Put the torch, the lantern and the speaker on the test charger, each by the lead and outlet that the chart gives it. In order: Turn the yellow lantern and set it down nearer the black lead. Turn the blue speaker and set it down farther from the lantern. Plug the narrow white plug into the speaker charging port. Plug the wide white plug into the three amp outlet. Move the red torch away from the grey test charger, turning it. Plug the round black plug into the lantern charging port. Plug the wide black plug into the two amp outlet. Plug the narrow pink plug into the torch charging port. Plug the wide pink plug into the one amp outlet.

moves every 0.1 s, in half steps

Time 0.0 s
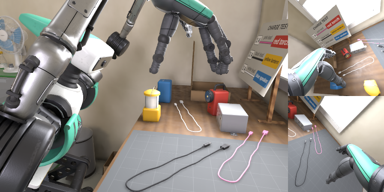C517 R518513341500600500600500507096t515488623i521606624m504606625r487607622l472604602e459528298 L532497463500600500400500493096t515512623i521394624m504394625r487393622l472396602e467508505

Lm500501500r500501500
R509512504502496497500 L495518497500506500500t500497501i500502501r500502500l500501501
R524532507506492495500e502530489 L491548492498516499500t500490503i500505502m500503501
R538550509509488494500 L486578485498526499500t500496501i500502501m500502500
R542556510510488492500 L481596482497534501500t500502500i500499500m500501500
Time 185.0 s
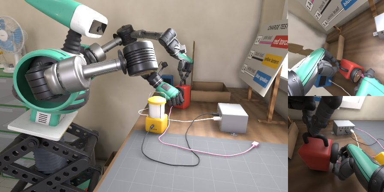C517 R540579477536589529564499423001t517535606i518557609m506545562r490544556l478542550e497516402 L548548489495598520408503461000t513457623i516446625m507456567r490459560l479460554e477497539

Rt504523485i505478484 Lt503491497i502511496m500500497r500499497l500499498
Rt505525482i506476481 Lt503496498i501508497m500500497l500500498
Rt505525483 Lt503500500i500504499r500499498l500499498
R502500501 Lt503501500i500502499l500500499
R499500497 Lt503502501i500501500m500500502r500500501l500500501
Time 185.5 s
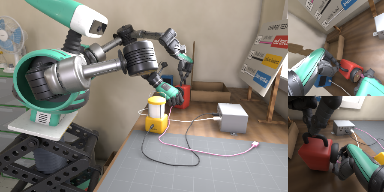C517 R540579477536588530564499423001t517535607i518557609m506545562r490544556l478542550e497515402 L548548489495598520408503462000t513458623i516446625m507456564r490458557l478459552e477497539

R499500494500496500500 Lm500500503r500501503l501501502
R499502497500492500500t505522485i505480484r500500499 Lt503499500i501502499m500500503l501501503
R501502498t504518489i504483488m500501499r500500498
Rt503514492i503487491l500501499 Lt502499500i500501500
Rt501513492i502488492r500500499 Lt502497499i500504499
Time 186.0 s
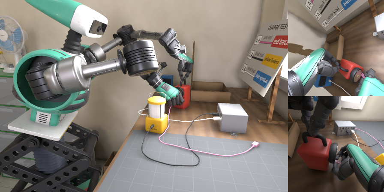C517 R540579476535588531567499426002t519535607i519557609m506546561r490544555l478543550e497515400 L548548489495598520408503462000t513460623i517446624m507456568r490459560l479460555e477497539

Rl500500501 Lt503493498i501508498m500500499r500500499l500500499
Lm500500497r499499498l500499498
Rt503514492i494488491m500499501r500500501l501499501 Lt503494498i501506498r500499497
Rt505513493i494489492 Lt503496499i501504498m500499498r500499498l500499498
R498502499 Lt503498500i501503499
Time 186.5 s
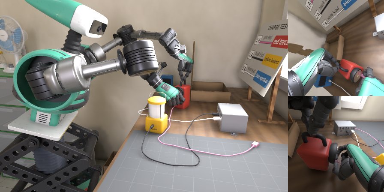C517 R540579476535588531567499426001t517535606i520557609m506545562r490543555l478542551e497515400 L548548489494598520408503462000t513459623i517446624m507455565r490458557l478459552e477497539

R492502490 L498524503t502499500i500502500m500500501r500500501l500500501
R486500481i502488493 Lt503498500i500503500
R482500473 Lt503499500i500502500m500501502r500501502
R480502472 Lt503500500i500500499m500501502l501501501
R483502476 Li500499500m500500502r500501502l501501502
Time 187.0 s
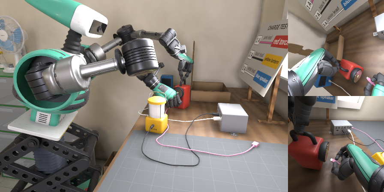C517 R536579471535588531567499426001t519534607i518557609m506545562r490543555l478542551e497514395 L548548489494598520408503462000t513460624i517447624m507456567r490459560l479460554e477497539

R486502481 Lt503501500m499500503r500500502
R491502489 Lt502499500r500500502l500501502
R496502492 Lt502497500i500502500m500500501
Lt502497499m500500499r500500499l500500499
hold
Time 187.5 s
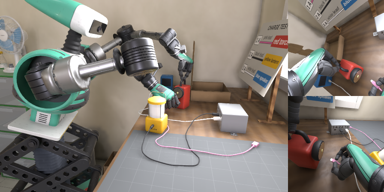C517 R534579468535588531567499426001t519534607i518557609m506545562r490543555l478542551e497513392 L548548489495598520408503462000t513460624i517447625m506456569r490459561l479461556e477497539

Lt502499500i500501500
Lt502500500i500499500
R502502501 Lm500500501r500500501l500500501
R500508500 Lt502500500m500500502r500500502l500500502
R499516497501502503500
R498526496502502504500 Lt502497499i500502500
R496532495501504506500 Lt503495499i501504499m500500498r499500499l501500499
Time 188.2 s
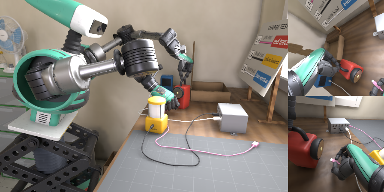C517 R533582468535589531566500425001t519534607i518557609m506545562r490543555l478542551e497515392 L548548489495598520408503462000t513460624i517447624m506456570r490459562l478460557e477497539

R498528496 Lm500500497r499500497l501499498
R501520498t502511494i502491495 Lt502496499i500503499m500500497
R502512501502500501500t501504498i501496498 Lt502498499i500501500r500499498l500499498
Rt500499500i499500500 Lt502499500i500500501
Rt500498500i499501500 Li500499500m500500501r500500501l500501501
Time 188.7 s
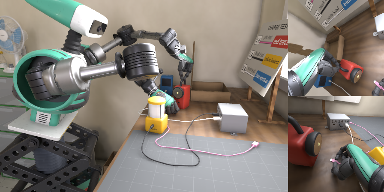C517 R533586467533589531565502424001t519534607i519557609m506545562r490543555l478542551e498517392 L548548489495598520408503462000t513460624i517447624m506456567r490458559l478459554e477497539

Rt500498500i500503500 Lt502500500i500499500m500500502r500501502
Rt500497500i500504500m500500501 Li500498500m500500503r500501503l501501502
Rt499493501i499509499m500499505r500498504l500498504 Ll501500502
Rt499494500m500499506l500499503 Lt502497499i500501500
Rt499497499m500500506r500498507l501498506 Lt503493498i501506499m500500499r500500499l500500499
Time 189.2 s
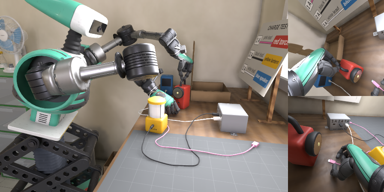C517 R533586467533589531565502424012t518527607i518565608m506544567r490542559l478540553e498517392 L548548489494598520408502462000t513460623i517447624m506456570r490459562l479460557e477497539

Rm500500506r500499504l501500503 Lt503490497i501509497m500500497r500500497l500500498
Rm500500505l500500503 Lt503491497i501508497
R502506501r500500502l500500502 Lt503494498i501505498m500500497r500499497l501499498
R502510501m500500502 Lt503497499i500503499m500500497l501499498
R502512501r500500502e501500503 Lt503498500i500502500l500499498
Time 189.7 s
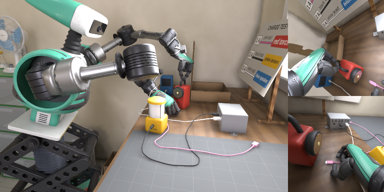C517 R533587467533589531565502424013t518527606i517567608m506544573r490541564l478540558e498517393 L549548490494598520408503462000t512459623i517447624m506456566r490458559l479459553e477497539

R503512499r500500502l500500501e500498507 Li500501500m500500499
Lt503499500m500500501r500500501l500500501
Lt503500500i500501500m500500502
Li500499500m500500503r500500502l501501502
Rt499500501i499501502 Lt503501500m500500503r500501502l501501502
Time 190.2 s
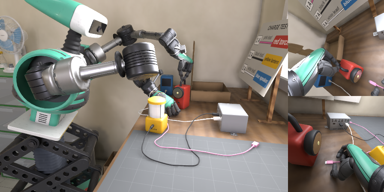C517 R533587467534589531565502424013t518527606i518566607m506544574r490541566l478540559e498517393 L548548489495598520408503462000t513460623i517447624m506456567r490458559l479459554e477497539

Lt502501500m500500503r500501503l500501502
R500502500 Lt502499500i500501500
R500488500 Lt503495499i501505499
R502480501t499500500i499502502 Lt503490497i502509497m500500498r500499498l501499498
Ri500501500 Lm500500497r500500497
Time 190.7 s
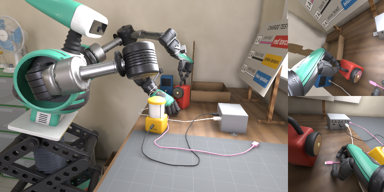C517 R533585467533589531565502424013t517527607i517567609m506544574r490541566l478540559e497516393 L549548490494598520408503462000t513460624i517447624m506456569r490459562l478460555e477497539

R502494501i500500499 Lt503492498i501506498m500500497r500500497l501499498
Ri500499499 Lt503496499i500504499m500500497r500499497l500500498
Lt503497499i500502499m500500497l500499498
Rt501500500 Lt503500500i500501500m500500499l500500499
R502500504500492500500 Li500500501m500500501r500500501l500500501
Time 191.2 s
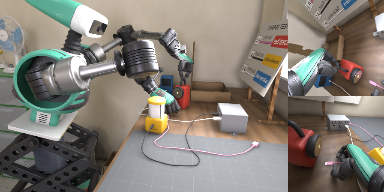C517 R533584467533589531565502424013t517527607i517567608m506544574r490541566l478540559e497515392 L549548490494598520408502462000t512459623i517447624m507456565r490458558l479459552e477497539

R504500505500484500500 Lm500500503r500500503l500501502
R507498507500476500500 Ll500501502
R508496510500470500500 Lt502500500i500499500m500500502r500501502l501501502
R508496513500466500500 Lm500500502r500501502
R508496513500466500500 Lt502500500i500498500m500501502l500500502
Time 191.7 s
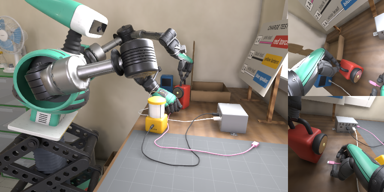C517 R534583469526589537580502440013t517527607i517567608m506544574r490541566l478540559e496514387 L548548489495598520408503462000t513461624i517447624m507456568r491459561l479460555e477497539

R506506512500470500500 Lt502500500m500501502r499500502
R506516509500474500500 Lm500500502l500500502
R504524505 Lt502498500i500501500r500500501
R504522501500494500500 Lt503495499i501504499m500500498r500500498l501500499
R502518501 Lt503494498i501505499m500500497l501500498
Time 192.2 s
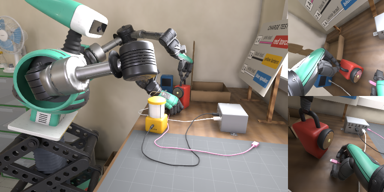C517 R534586471519589541589502455013t517527607i517567608m506544574r490541566l478540559e496515384 L548548489494598520408503462000t513460624i517447624m507456571r490459563l479460557e477497539

R502514501 Lt503495498i501504499m500500497r500500497l500500498
Lt502497499i500502500m500500497r500500497l500500498
R502510501 Lt502498500i500501500r500499498l500499498
Lt502499500i499500500m499500500r500499500l500499500
Rt499500500 Lt503500500i500499500m500500502r500500501l500500501
Lm500500503r500500502l501501502
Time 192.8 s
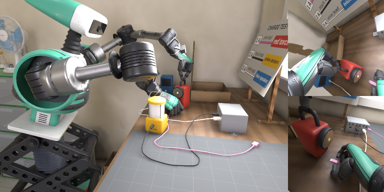C517 R534587471520589541589501455013t518527606i517566607m506544574r490541566l478540559e496516384 L548548489495598520408503462000t513460623i517447624m506456567r490459560l478459554e477497539

Lt502501500i500499500m500500503r500501502l501501502
R502508501t499501500 Lt502499500i500501500r500500502
Rt500505500i501496501 Lt503495499i501504499m500500499r500500501
Lt503491498i501507498m500500497r500499498l500499498
R502508501501500503500i500496500
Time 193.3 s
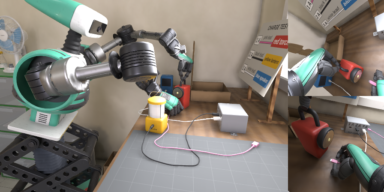C517 R534587471520589541589501455008t518531606i518563607m506544574r490541566l478540559e496516384 L548548489495598520408503462000t513459624i517447624m506456568r490459561l479460555e477497539

Ri500495500 Lt503494498i501505498m500500497r500500497l500499498
Rt499502500 Lt503497499i501503499m500500497r500499497l500499498
Ri500496501 Lt503499500i500501500
R499506502t499503500i500496501 Lm500500501r499500500
Rt499503500i500496501 Lt503500500i500500501m500500502r500501502l501501501
Rt500499500i500500501 Lt503500500i500499501m500500503r500501503l501501502
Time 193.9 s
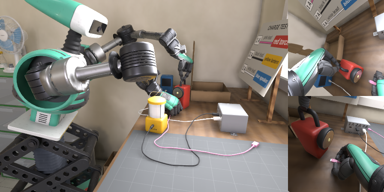C517 R535587471519589542589502455002t517534607i518558608m506544574r490541566l478540559e496516384 L548548489494598520408503462000t513460624i517447624m506456566r490458559l479459553e477497539

Rt500501499i500499499m500500499r500500499 Lt503501500m500500503r500501503l500501503
Rt501503498i501497498m500500497r500500497l501500498 Li500498500m500500503
Lr500500502l500501502
R500508500m500500497r500500497l501500497 Lt502500500m500500502r500500502
R502510501t500503499i500496499m500500497r500500497 Lt502499500i500500501l501500501
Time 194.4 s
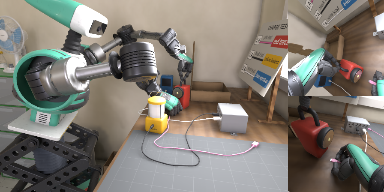C517 R534587471519589542589502455001t518534606i519558607m507544571r490541563l479540557e496516384 L548548489494598520408502462000t513461624i517447624m506456571r490459563l478461557e477497539

R501512503m500500497l500500498 Lt502495498i500504499m500501500r500500499
Rm500500497r499500497l500500498 Lt502492498i501506498m500500497r500500497l500499498
Lt502495499i500504499l500500498
Rm500500497r500501498l500501498 Lt502497499i500503499m500500497r500500497l500500498
Li500501500m500500497r500499498l500499498
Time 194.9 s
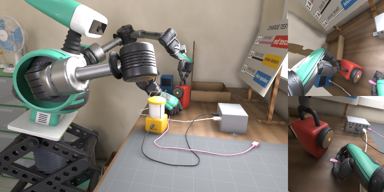C517 R535587471520589542589501455001t518534606i519557607m507544566r490541559l479540553e496516384 L548548489495598520408503462000t513460623i517447624m506456568r490459560l478460555e477497539

Rt500504499m500501498 Lt503500500i500499500m500500499r500499499l500499499
Rt500507497i501493497r500501499 Lm500500501r500500501l501500501
Rt501510496i502490496l500501499 Lm500500503r500500502
Rt501510495m500500499r499501498 Lt502498500i500502500
Rl500501499 Lt503494499i501505499m500500499r500499500
Rm500500499l500500499 Lt503494498m500500497r500499498l500499498
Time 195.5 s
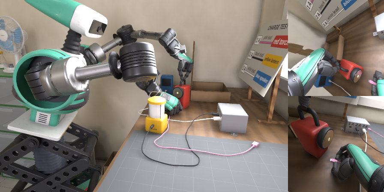C517 R534587471520589542589501455002t519534606i519557607m507545564r490542557l478542552e496516384 L548548489495598520408503462000t513460624i517447625m507456568r490458561l479460555e477497539

Lt503496499i501503499r500500497l500500498
Lt502498499i500502499l500500498
R501510503 Lt502499500i500501500r499500500l500501500
R501504503 Lt502500500i500500501m500500501r499500502l500500501
R501496503 Lm500500502r500500503l500500502
R501490503 Lt502500500i500499500m500500503l501500502
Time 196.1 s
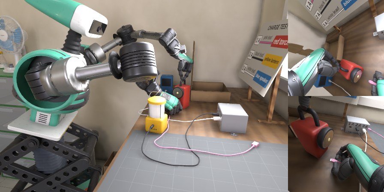C517 R534587471519589541589502455002t519534606i519557608m507545563r490542556l478542551e496516384 L548548489495598520408503462000t513460624i517448625m507456567r490459560l478460554e477497539

R502482501t500509496i501492495m500500499r500501499 Lt502500500i500498500m500500503r500501502l501501502
R502480501t499506498i500495497l500500499 Lt502500500r500501502
R502478501t500504498i500496497 Lm500500502l500500502
R502478501t500504498 Lt502499500i500499501
R502476501 Lt502498499i500501500m499500500l500499500
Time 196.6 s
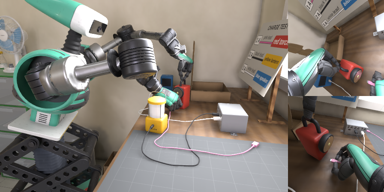C517 R534582471519589542589502455002t518534606i519557608m507545563r490543555l478542550e496514383 L548548490494598520408502462000t513461624i517447624m507456571r490460563l479460557e477497539

R502484501 Lt502497499m500500498r500499499l500500499
Lt502498500l500500498
R503502499
Lr500500499
Lt502499500i500499501
Ll501500501
Lt502500500m500500501r500500501
R502504501 Li500498500
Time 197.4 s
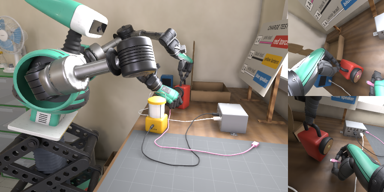C517 R534579471519589541589502455002t518534606i519557608m507545562r490543555l478542550e495513382 L548548489494598520408503462000t513461624i517448625m507456569r490459562l479460556e477497539

Lm500500502r500500502l500500501
Lt502500500
Ll500500501
Lt502497499i500501500
Lt502495498i500504499m500500498r500500498l500500499
R503502499500504500500t500507497i501493496m500500501r500500501l501500501 Lt503494498i501505499m500500497r500500497l500500498
R504502501500512500500t501511495i502489494 Lt503494498m500500497
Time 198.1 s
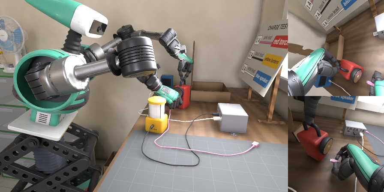C517 R534580471520589541588502453002t518534606i518557608m507545563r490543556l478542551e495513383 L548548490494598520408502462000t513460623i517447624m507456569r490459561l478460556e477497539

R504500501500522500500t501511494 Lm500500497r500500497l501499498
R504500501502532501500t501512494i502488493 Lt503495499i501503499m500500497l501499498
R504500498502534501500m500500499r500500499 Lt502497499i500502499m500500497r500499498l500499498
R504502501502530501500 Lt502498500i500501500m500500499
R504500501500522500500 Li500500501m500500501r499500500
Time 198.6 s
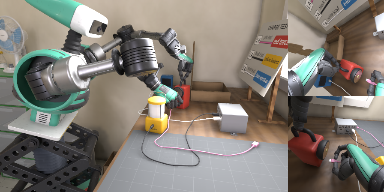C517 R535580471529589536574503433001t517535606i524556608m507545563r490543556l478542551e497514389 L548548490494598520408502462000t513460624i517448624m507456566r490458559l478459553e477497539

R504500501500516500500 Lt503497500i500502500l501501501
R502502501500510500500 Lt503498500i500501500r500500501
R503502499 Lt503499500i500499500m500500501r500500501
Rt503512494 Lm500500502r500500502l500500501
Lt503500500i500498501m500500503l500500502
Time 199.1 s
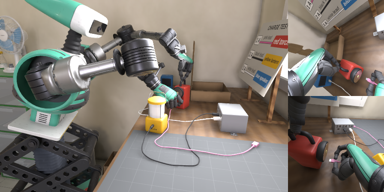C517 R536579471531588535570503429001t517535607i524556608m507545562r490543556l478542551e497514392 L548548490494598520408502462000t513460624i517447624m507456568r490459560l479460554e477497539

Lt502501500r500500502
R502502501499500502500 Lm500500502r500501502l500501502
R504502505497504505500 Lm500500502r500501502
R506500509496508509500 Li500497500
R510498514495512514500t504512493i497488492 Lr500500501l501500501
